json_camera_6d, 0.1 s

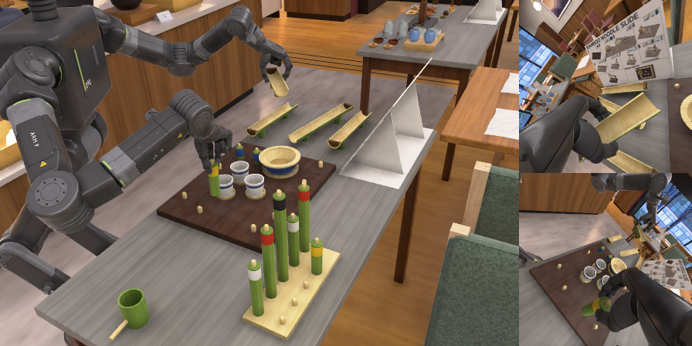R -118 -21 1122, 6 84 54, 23 -54 81, 19, tips 15 27 124, 23 60 125, 7 62 125, -10 43 56, -22 42 51. L 54 -316 1501, 6 80 60, -98 15 -11, 42, tips 15 -17 124, 23 -74 125, 6 -74 125, -10 -43 56, -22 -42 51. Base. Camera 801, -6 -84 -54
{"right": {"position": [-0.118, -0.021, 1.122], "rotation": [-0.971, -0.071, 0.227, 0.229, -0.538, 0.811], "gripper": 0.019, "thumb": [0.015, 0.027, 0.124], "index": [0.023, 0.060, 0.125], "middle": [0.007, 0.062, 0.125], "ring": [-0.010, 0.043, 0.056], "little": [-0.022, 0.042, 0.051]}, "left": {"position": [0.054, -0.316, 1.501], "rotation": [0.180, 0.586, -0.790, -0.982, 0.153, -0.110], "gripper": 0.042, "thumb": [0.015, -0.017, 0.124], "index": [0.023, -0.074, 0.125], "middle": [0.006, -0.074, 0.125], "ring": [-0.010, -0.043, 0.056], "little": [-0.022, -0.042, 0.051]}, "base": [0.000, 0.000, 0.000]}

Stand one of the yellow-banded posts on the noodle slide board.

{"right": {"position": [-0.118, -0.020, 1.121], "rotation": [-0.971, -0.071, 0.227, 0.229, -0.539, 0.811], "gripper": 0.004, "thumb": [0.015, 0.038, 0.121], "index": [0.023, 0.057, 0.124], "middle": [0.006, 0.054, 0.122], "ring": [-0.010, 0.042, 0.056], "little": [-0.022, 0.042, 0.051]}, "left": {"position": [0.030, -0.299, 1.454], "rotation": [0.411, 0.539, -0.736, -0.911, 0.284, -0.301], "gripper": 0.027, "thumb": [0.016, -0.028, 0.123], "index": [0.023, -0.068, 0.124], "middle": [0.006, -0.067, 0.123], "ring": [-0.011, -0.044, 0.055], "little": [-0.021, -0.041, 0.051]}, "base": [0.000, 0.000, 0.000]}
